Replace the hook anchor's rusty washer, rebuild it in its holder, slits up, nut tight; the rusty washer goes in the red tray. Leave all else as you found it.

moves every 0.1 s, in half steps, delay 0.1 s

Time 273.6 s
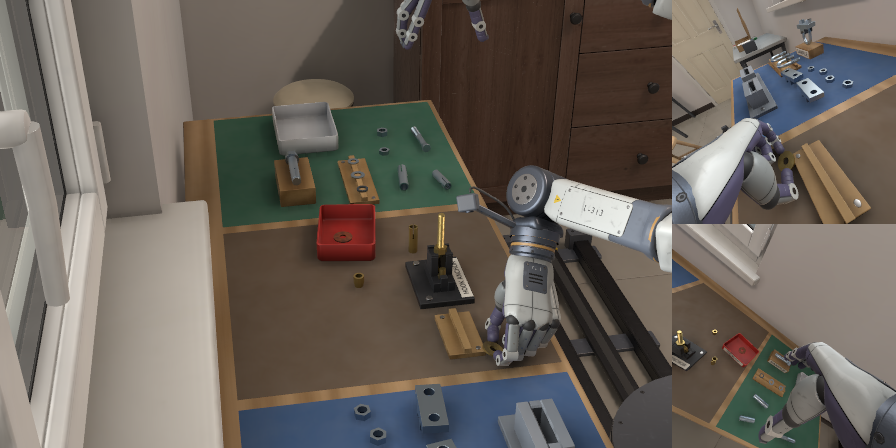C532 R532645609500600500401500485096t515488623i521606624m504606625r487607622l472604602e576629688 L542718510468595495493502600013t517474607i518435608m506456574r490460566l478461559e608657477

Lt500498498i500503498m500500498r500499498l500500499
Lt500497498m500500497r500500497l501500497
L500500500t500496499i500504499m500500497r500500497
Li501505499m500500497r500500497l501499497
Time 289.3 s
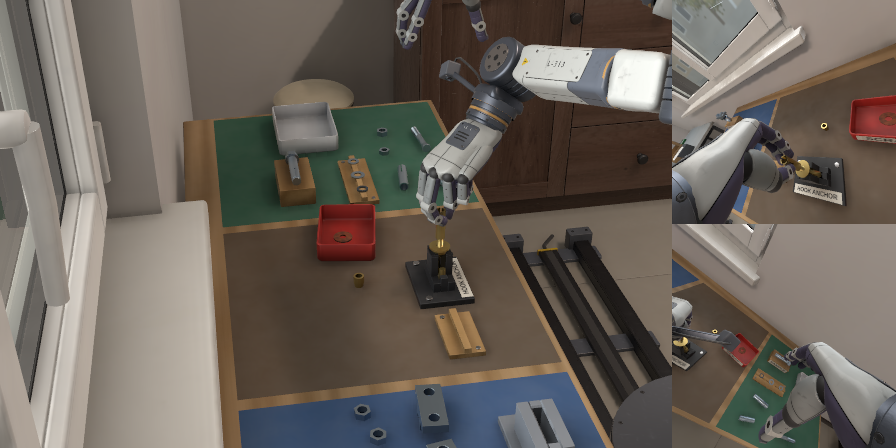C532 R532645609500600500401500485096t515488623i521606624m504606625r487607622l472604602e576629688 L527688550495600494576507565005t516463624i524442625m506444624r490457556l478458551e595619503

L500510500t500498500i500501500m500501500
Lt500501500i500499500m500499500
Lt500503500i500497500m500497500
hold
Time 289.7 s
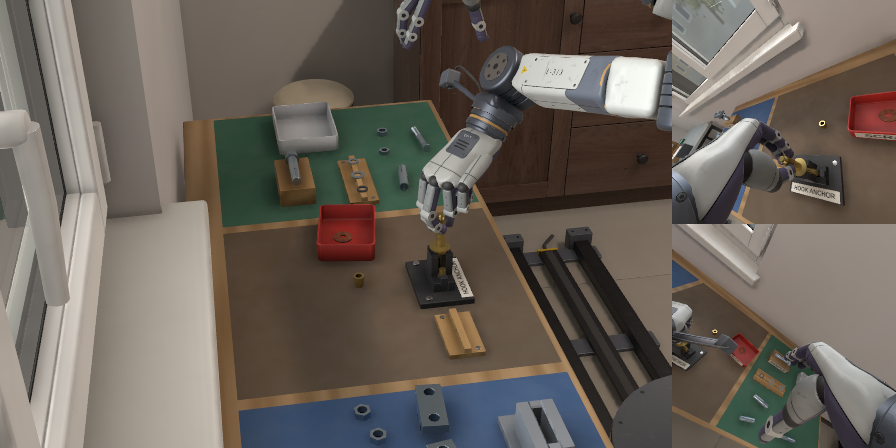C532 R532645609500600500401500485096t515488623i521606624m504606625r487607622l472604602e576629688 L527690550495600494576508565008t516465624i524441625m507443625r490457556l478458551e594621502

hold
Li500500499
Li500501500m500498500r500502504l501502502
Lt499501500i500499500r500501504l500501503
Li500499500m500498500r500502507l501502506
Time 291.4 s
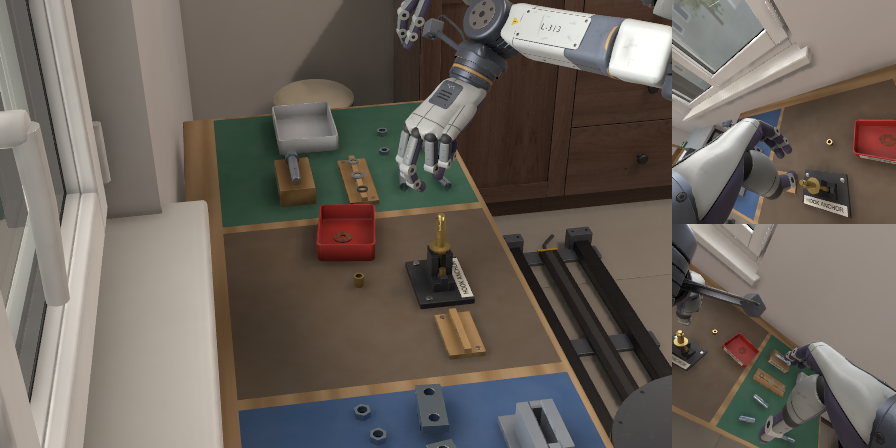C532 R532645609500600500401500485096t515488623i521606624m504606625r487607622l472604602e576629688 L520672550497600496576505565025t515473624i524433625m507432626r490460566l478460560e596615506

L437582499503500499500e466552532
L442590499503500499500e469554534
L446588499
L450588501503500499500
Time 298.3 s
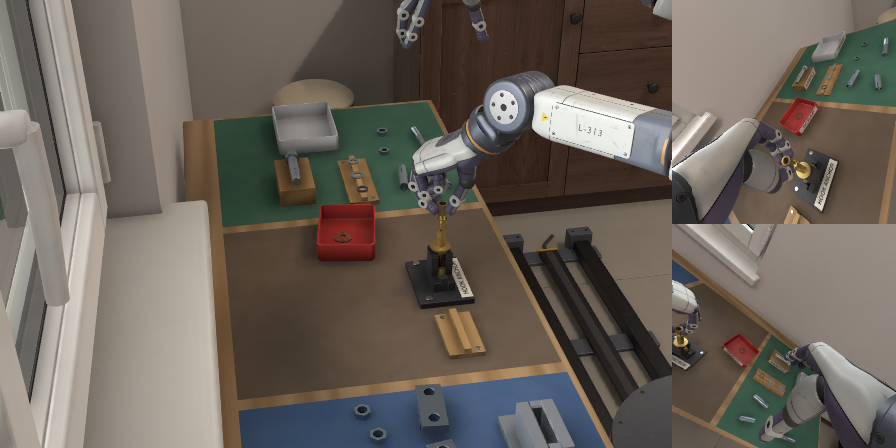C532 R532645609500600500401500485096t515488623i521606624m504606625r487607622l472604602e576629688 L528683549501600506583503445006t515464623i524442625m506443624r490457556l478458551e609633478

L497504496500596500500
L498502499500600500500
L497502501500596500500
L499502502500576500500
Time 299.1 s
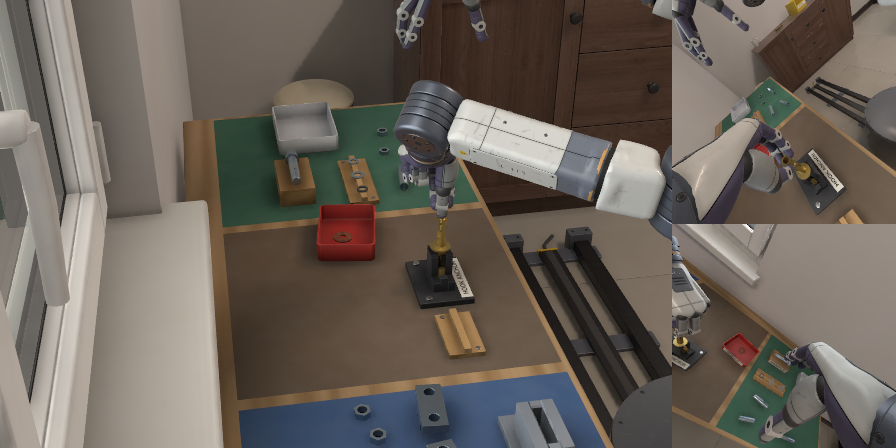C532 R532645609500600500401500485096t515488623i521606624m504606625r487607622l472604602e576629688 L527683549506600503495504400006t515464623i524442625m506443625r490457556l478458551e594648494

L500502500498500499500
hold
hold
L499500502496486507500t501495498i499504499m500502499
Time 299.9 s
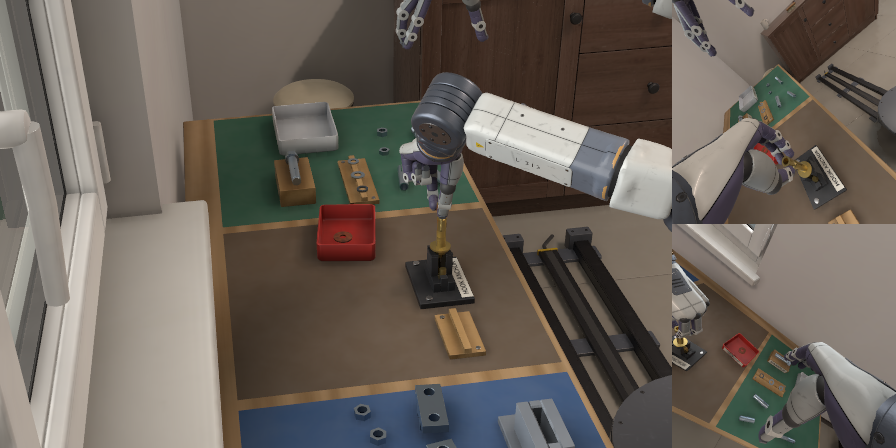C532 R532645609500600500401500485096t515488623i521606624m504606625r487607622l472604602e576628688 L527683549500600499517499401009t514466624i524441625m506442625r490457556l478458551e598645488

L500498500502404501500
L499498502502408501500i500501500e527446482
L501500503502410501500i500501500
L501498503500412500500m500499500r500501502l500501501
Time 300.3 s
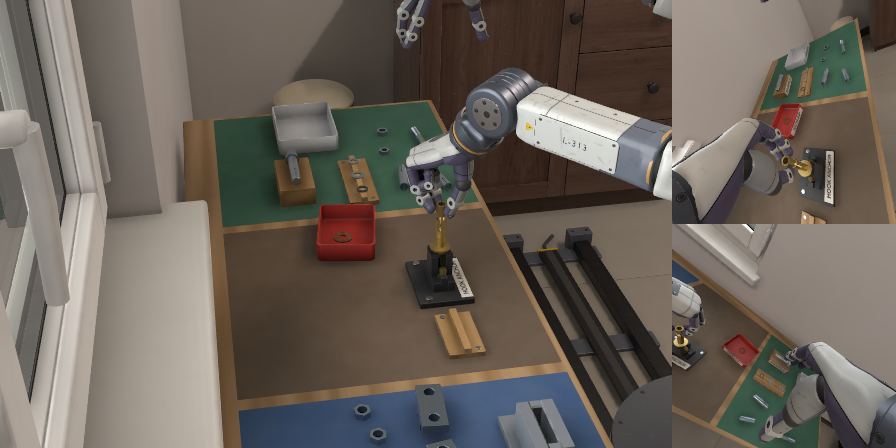C532 R532645609500600500401500485096t515488623i521606624m504606625r487607622l472604602e576629688 L527683549500600499575500434012t514466623i524439625m506440625r490457556l478458551e607637479

L501498503500408500500e491446527
L499500502500404500500t501501500i500499500m500499500r500501504l500501503
L499498502500396500500r500501504l501501504e466456557
L497500501500390500500m500499500r500500502l501501502
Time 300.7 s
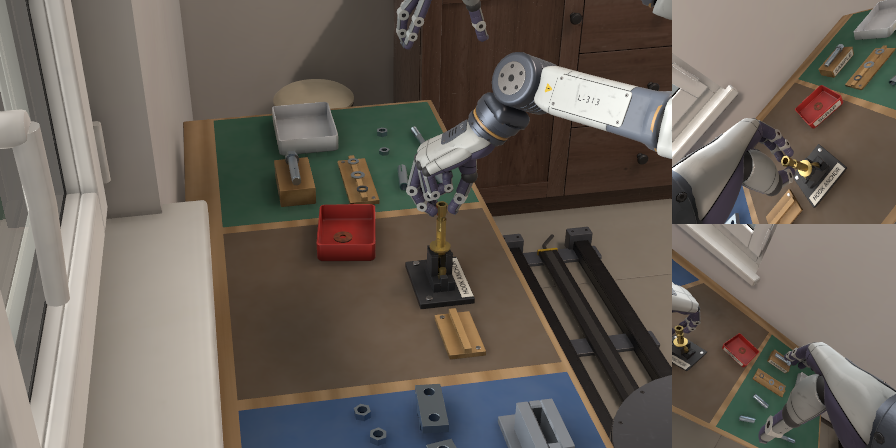C532 R532645609500600500401500485096t515488623i521606624m504606625r487607622l472604602e576629688 L527683549500600500600500492013t514467623i524439625m506439625r490458558l478459552e605626484

L497500501500382500500t500501501r500501503l501501502e447472590
L499500502500380500500t500501501i499499500r500501503l500501503
L499500502500380500500e448494601
L499502502498382499500r500500502
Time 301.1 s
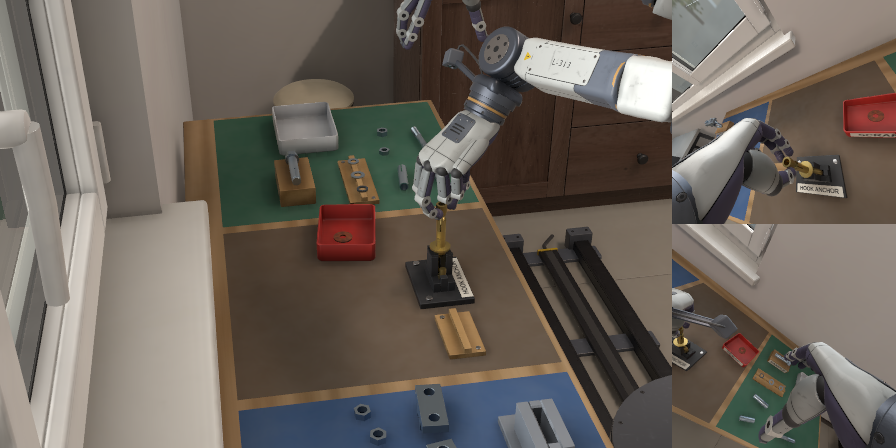C532 R532645609500600500401500485096t515488623i521606624m504606625r487607622l472604602e576629688 L527683549500600501575500566015t515468624i524438625m506438625r490460562l479461556e596621500

L501500503498394499500t500495500i500504500m500504501r500500503l501500502
L501500503499424497500e474516563
L501502503501460498500t500495500i500505500m500504500
L502502501501498498500t501500500i500499500m500506500
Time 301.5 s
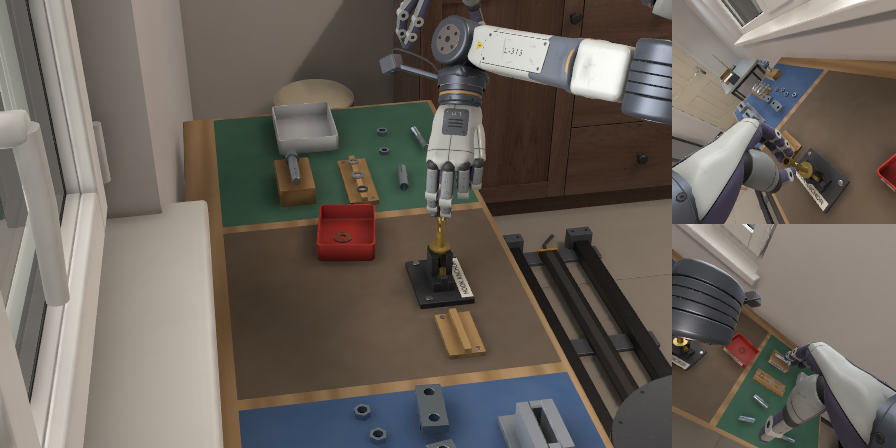C532 R532645609500600500401500485096t515488623i521606624m504606625r487607622l472604602e576629688 L527683550500600500514501599011t515466625i524440625m506441626r490460566l479461559e588623516

L501502498500536500500t501498499i500501499m500501499
L501500498500576500500t501492498i499503499m500502499r500500499
L500500500501604498500t501487496i499506499m500503498r500500497l500500498e537480418
L501500498501616498500
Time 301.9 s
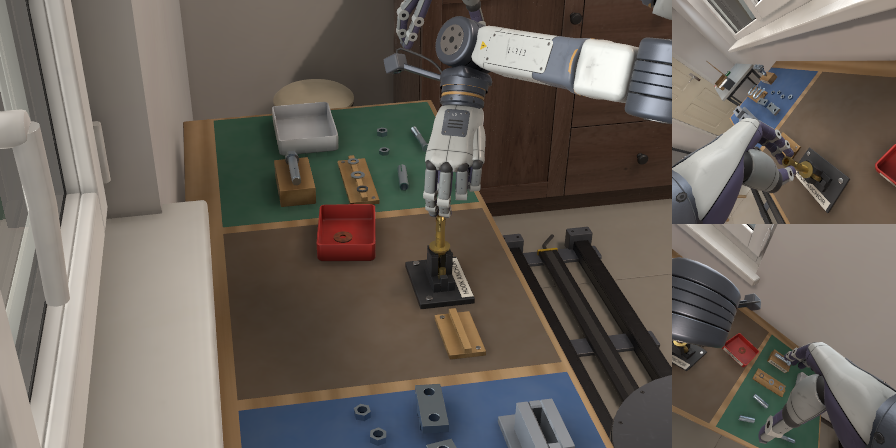C532 R532645609500600500401500485096t515488623i521606624m504606625r487607622l472604602e576629688 L527683550500600500534500594009t515465625i524440625m506443625r490460566l479461559e590622512

L501502498500616500500t500488496i499507498m500504498r500500497l501500497e552500403
L501502498502618501500t500488496i499508497m500505498r500500497
L500502500503616499500t500487496i498509497r500500497l501499497
L501502498503610499500i498508497r500500497e545532426
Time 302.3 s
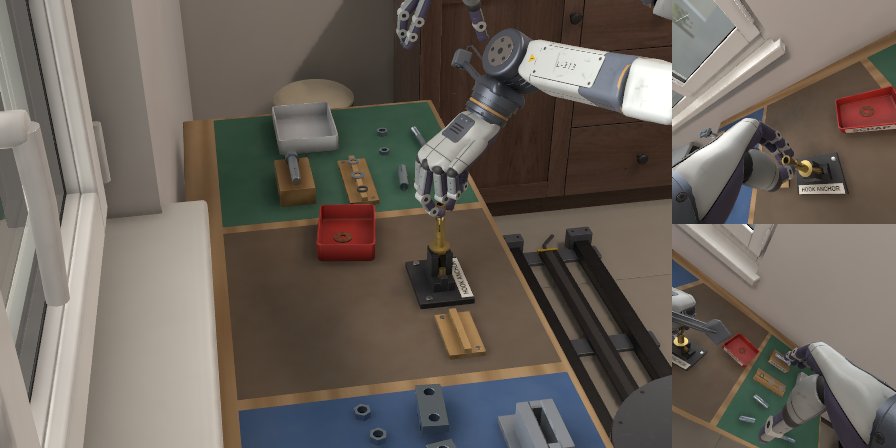C532 R532645609500600500401500485096t515488623i521606624m504606625r487607622l472604602e576629688 L527683550500600499592500539006t516463624i524441626m506443625r490460562l479461556e600622493

L501500498502602501500t500486495r500500497l500500498
L500502500502596501500r500499497l500500498
L498502499500590500500
L496502498501588498500
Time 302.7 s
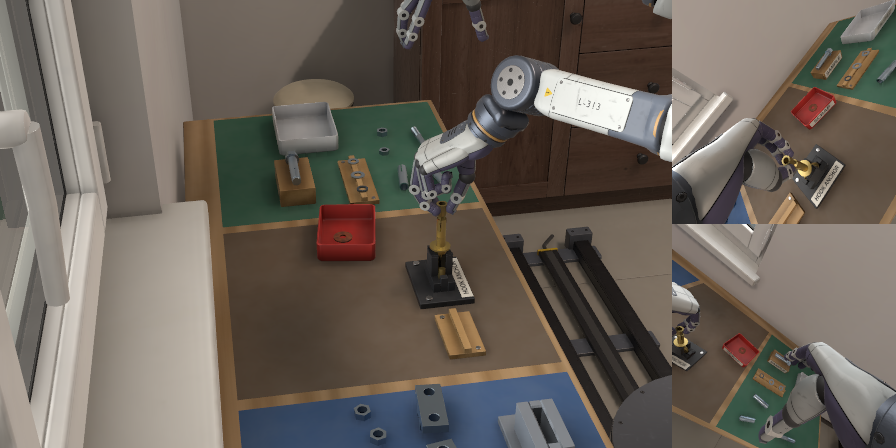C532 R532645609500600500401500485096t515488623i521606624m504606625r487607622l472604602e576629688 L528683550500600499594500467006t516463624i524440626m506444625r490460559l479461553e607629481

L496502498501586498500t499487496r499499498l500499499e484566501
L498502499502588501500e473580513
L500502500500596500500e460584534
L498502499500606500500r500498499l500499499
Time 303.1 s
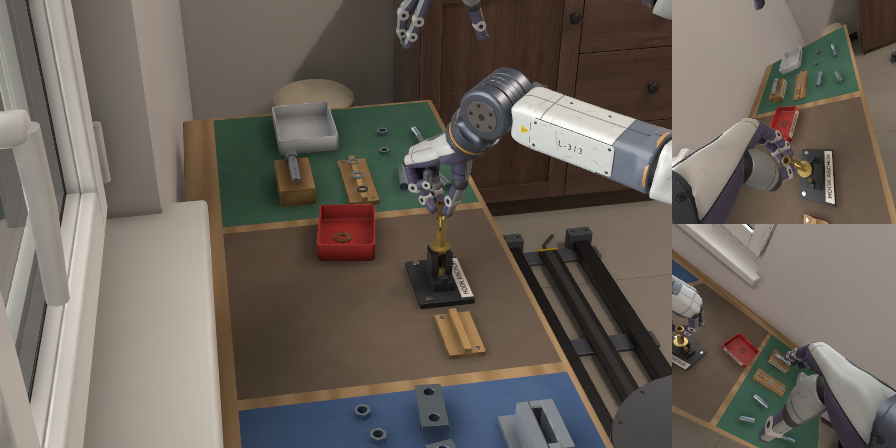C532 R532645609500600500401500485096t515488623i521606624m504606625r487607622l472604602e576629688 L527683549500600500558500419006t515463624i524440625m506443625r490459557l479459552e605642480

L499502502500596500500
L499502502500566500500t499488495
L502500501500526500500t500494498i499504499m500502499r500501500
L501500498500492500500t501500500i500499500m500499500l500501501
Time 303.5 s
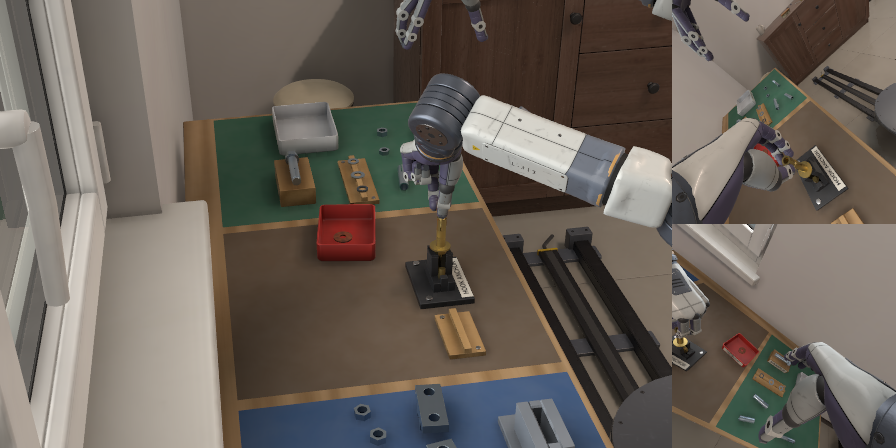C532 R532645609500600500401500485096t515488623i521606624m504606625r487607622l472604602e576629688 L527683549500600500500500400006t515463624i524441625m506443625r490457556l478458551e595649491

L499500497499454502500t500502500i500497500m500497500
L499502497497418501500t500504500i500496500m500496500e544486441
L503500499500398500500i500496500m500496500
L504498502502400501500i500498500
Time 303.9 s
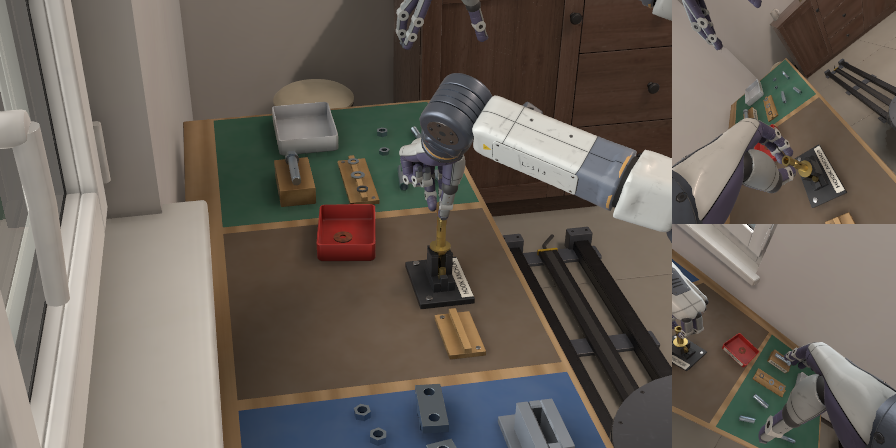C532 R532645609500600500401500485096t515488623i521606624m504606625r487607622l472604602e576629688 L527683549500600499527499404012t515466624i524438626m506441625r490458556l478459552e599649486

L501500503502404501500t500502500i500501500r500501502l500500502
L499498502500406500500m500499500r500501506l501501503e519460485
L499500502500406500500r500501505l501502504
L501498503500402500500l501501505
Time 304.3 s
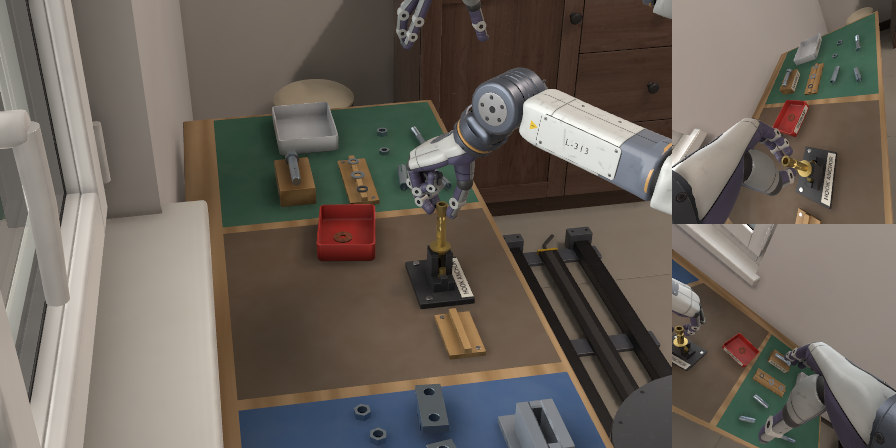C532 R532645609500600500401500485096t515488623i521606624m504606625r487607622l472604602e576629688 L527683549501600500582499443016t515469624i524437626m506438625r490459559l478460553e606642479

L501500503500398500500r500500502
L499498502499392502500r500500502l500499503
L497500501499386502500r500500502l500500502
L497500501500384500500r500500502
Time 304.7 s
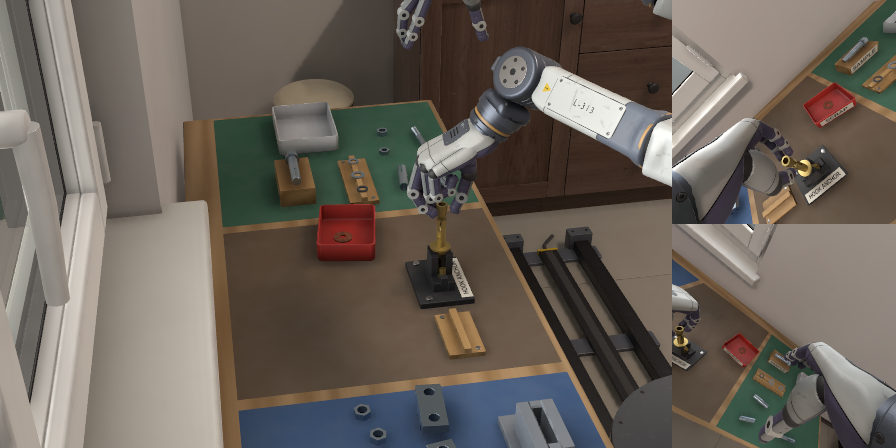C532 R532645609500600500401500485096t515488623i521606624m504606625r487607622l472604602e576629688 L527683549500600500599500510017t515469624i524437626m506437625r490460563l478461558e602636484

L499500502498382499500r500500502e444486592
L501502503499380497500r500500502e449470604
L501500503499380497500e460446612
L499498502498394499500t500495500i500506500m500505500e473444605
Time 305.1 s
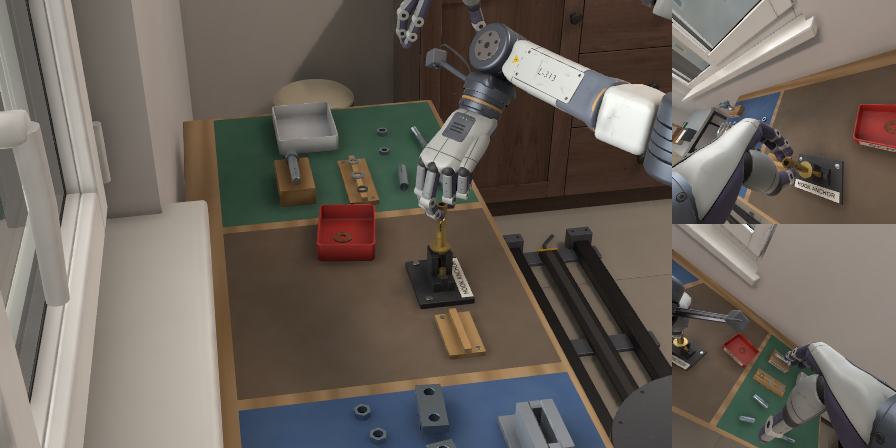C532 R532645609500600500401500485096t515488623i521606624m504606625r487607622l472604602e576629688 L527683550500600501561500580017t515469624i524437626m506437625r490460565l478461559e591633502

L499496502498424499500e483464577
L500498500500460500500t500495500i500506500m500505500e492480541
L501500498500498500500t501500500i500505500m500501500e504480509
L501500498500534500500t501494498i499503498m500502498e513480480
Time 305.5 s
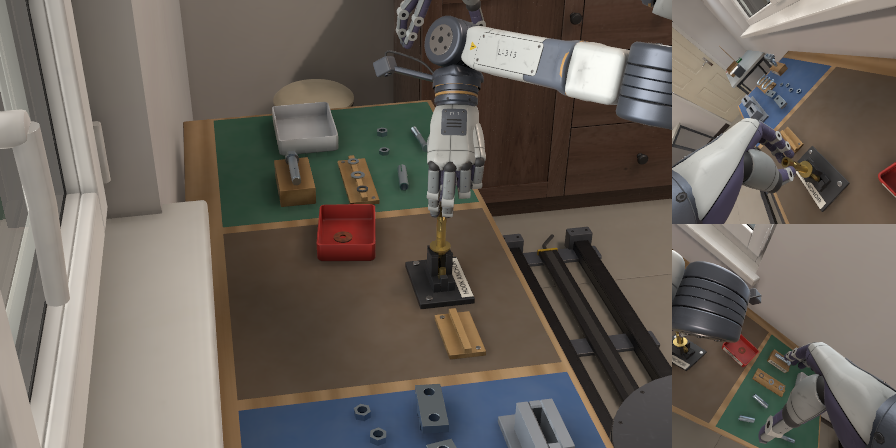C532 R532645610500600500401500485096t515488623i521606624m504606625r487607622l472604602e576629688 L527683550500600500509500600010t515466625i524442626m506441626r490460566l478461559e587625517

L501502498500576500500t502488496i499505497m500505497r500500497l501499498
L501502498501604498500t501488496i499504498m500504498
L503500499501616498500r500500497l501499497
L501500498500618500500t500489496i499506498m500505498r500500497
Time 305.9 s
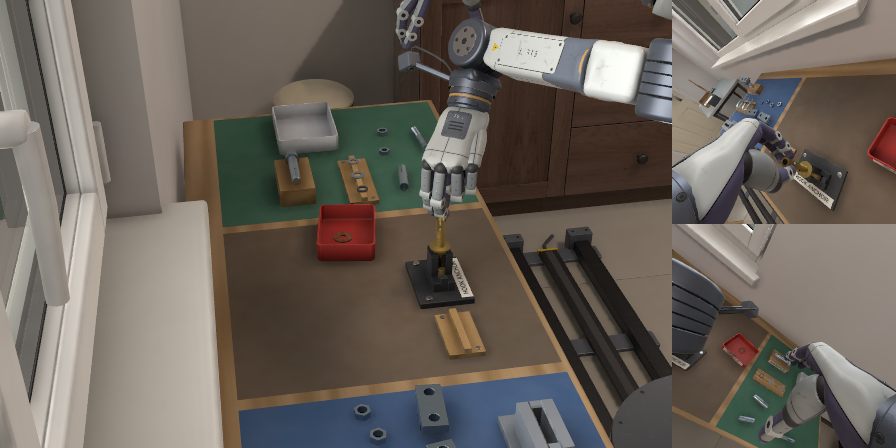C532 R532645610500600500401500485096t515488623i521606624m504606625r487607622l472604602e576629688 L527683550500600500551500586007t516465624i524443625m506442625r490460564l479460558e592621508

L501500498502618501500t500488496i498507497l500500498e552520403
L501500498502616501500m500506497r500500497l500500498
L500500500502612501500l500500498e546530427
L500500500502604501500m500506498r500499497l500499498
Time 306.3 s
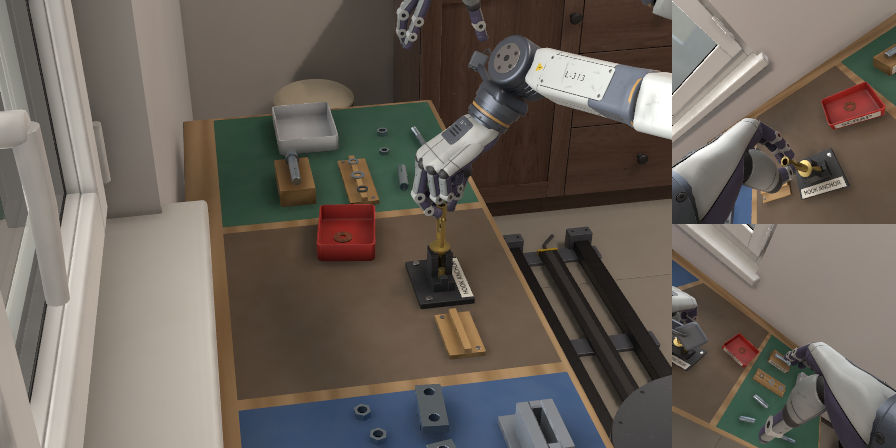C532 R532645609500600500401500485096t515488623i521606624m504606625r487607622l472604602e576629688 L527683550501600500598499520007t516464624i524443625m506442625r490460561l479460555e602625488

L498500499502596501500t499487496l500499498
L498500499502590501500
L498500499500588500500r500499498l500499498
L498500499500588500500e487562500
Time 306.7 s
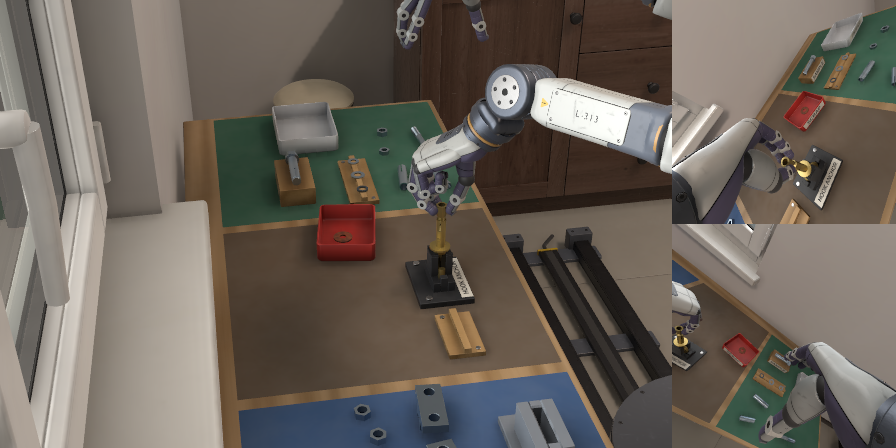C532 R532645609500600500401500485096t515488623i521606624m504606625r487607622l472604602e576629688 L527683550500600500588500453007t516464624i524443625m506442625r490459558l478459553e607632480

L498500499500588500500e472582515
L498502499501596498500r499499499e459590535
L499502497501606498500
L500502500502594501500
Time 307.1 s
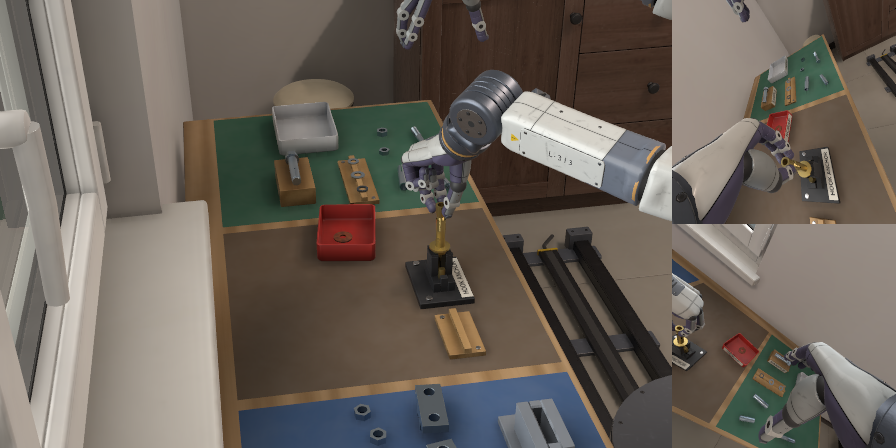C532 R532645609500600500401500485096t515488623i521606624m504606625r487607622l472604602e576629688 L527683549500600499544499410007t516464624i524443625m506442625r490458556l478458551e602647483

L499500502502568501500
L502500501500536500500
hold
hold
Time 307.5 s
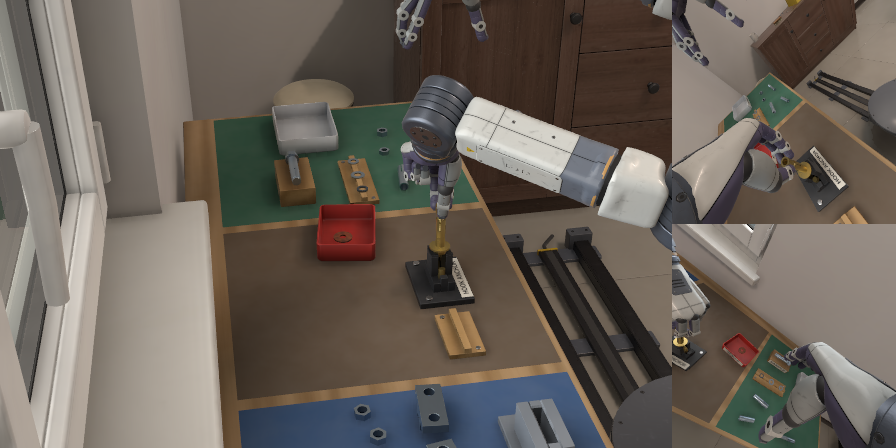C532 R532645609500600500401500485096t515488623i521606624m504606625r487607622l472604602e576629688 L527683549500600501495501400007t516464624i524443625m506442625r490457556l478458551e594651493

hold
hold
L498500499499488502500t499491497i499504499m500504498
L498500499499468502500t500497499i500501499m500501499
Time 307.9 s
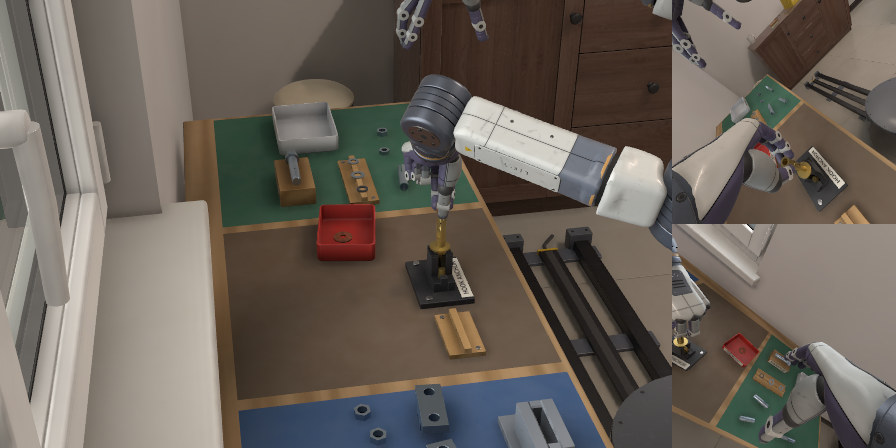C532 R532645609500600500401500485096t515488623i521606624m504606625r487607622l472604602e576629688 L527683549500600500495500400007t515464624i524443625m506442625r490457556l478458551e594650493

L501500498498436499500t500501500i500499500m500499500
L503500499500408500500t501503500i500497500m500497500
L502500501500398500500t501503500i500497500m500497500e551478441
L502500501502402501500
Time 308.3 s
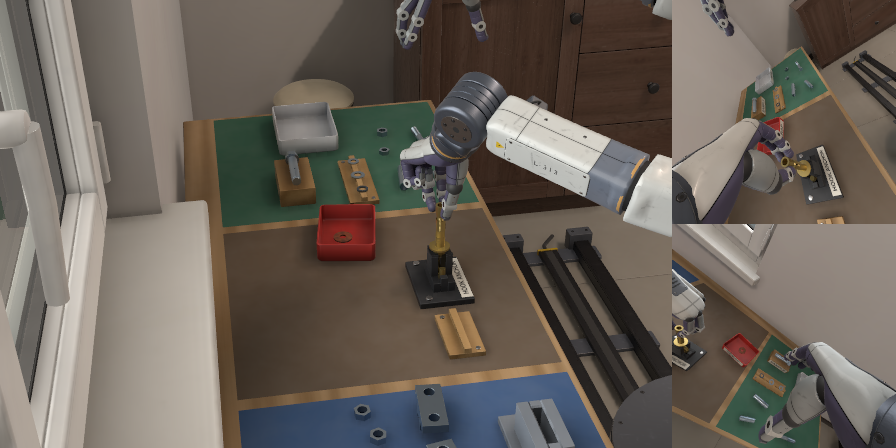C532 R532645609500600500401500485096t515488623i521606624m504606625r487607622l472604602e576629688 L527683549500600499543499410012t515467624i524441625m507439625r490457556l478458551e600650485

L499498502502406501500
L501500503500406500500
L501500503500404500500
L499500502500398500500
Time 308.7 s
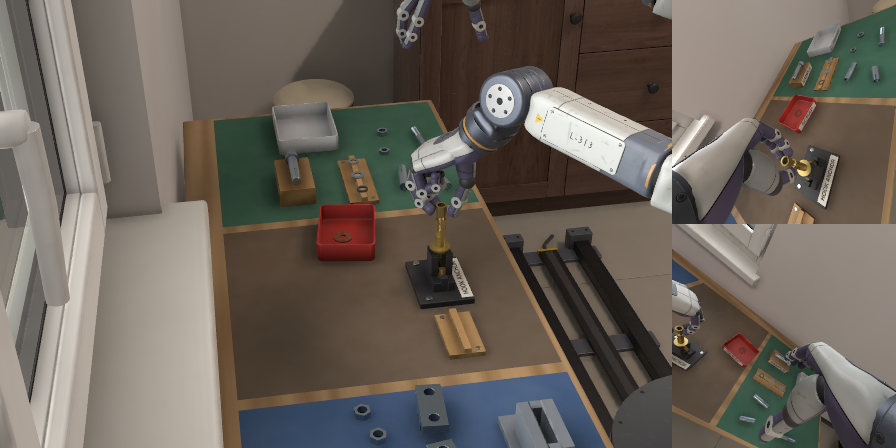C532 R532645609500600500401500485096t515488623i521606624m504606625r487607622l472604602e576629688 L527683549500600500590499456015t516468624i524439625m507438625r490457556l478458551e606644479

L499498502500394500500
L497500501499386502500
L497498501499384502500
L499500502500380500500
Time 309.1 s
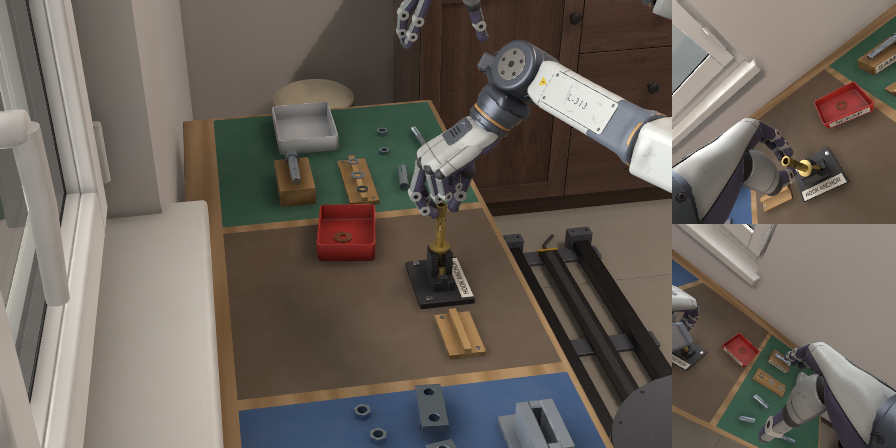C532 R532645609500600500401500485096t515488623i521606624m504606625r487607622l472604602e576629688 L527683549500600500596500529015t516468624i524439625m507438625r490457556l478458551e600639486

L499500502498380499500i500499500r500500503l501502502e446480596
L501502503499382497500t499501500r500501504l500501503e456452603
L499500502499384497500t499497500i500502500m500503500r500502510l501502508e467434609
L500498500498408499500t499496500i500504500m500505500e479446588
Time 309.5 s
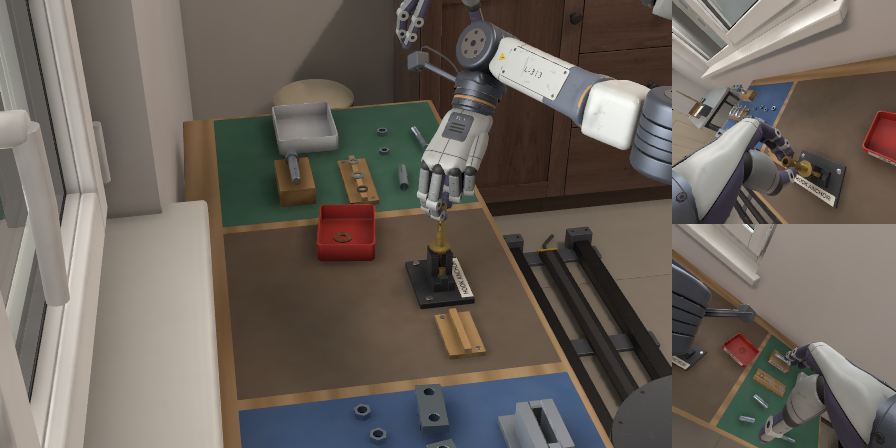C532 R532645609500600500401500485096t515488623i521606624m504606625r487607622l472604602e576629688 L527683550500600501543499590015t515468624i524438625m507438625r490458559l478459554e590635504

L500496500498442499500t500496500r500501505e490466560
L501498498500482500500t500498500i500504500m500505500
L501500498500514500500i499500500m500501500
L501500498500556500500t501493498i499502499m499502498r500500499l500500499
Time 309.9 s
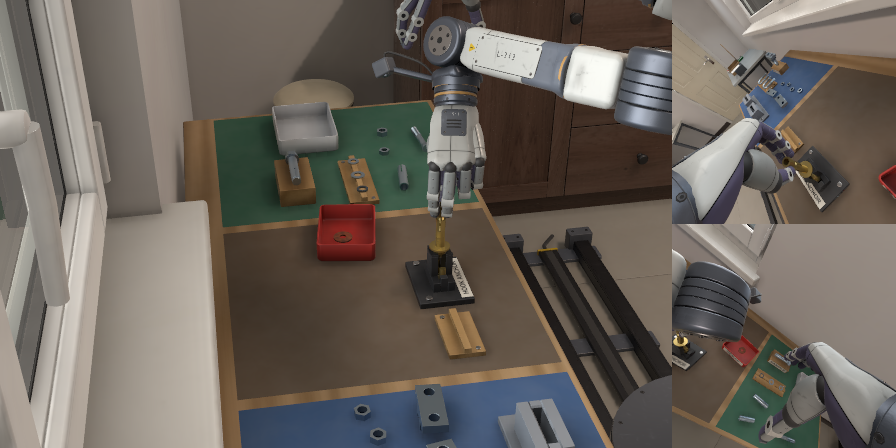C532 R532645609500600500401500485096t515488623i521606624m504606625r487607622l472604602e576629688 L527683550500600500511500599009t514467625i524442625m507442626r490460566l479461560e587626517

L500500500500592500500t502489496i499504498m499503497r500500497l500500497e532480429
L501500498500612500500t501489496m500504498
L503500499501618498500i499506498r500500497l501499497
L501500498501618498500t500489497i498507498m500504499r500500497l501499498
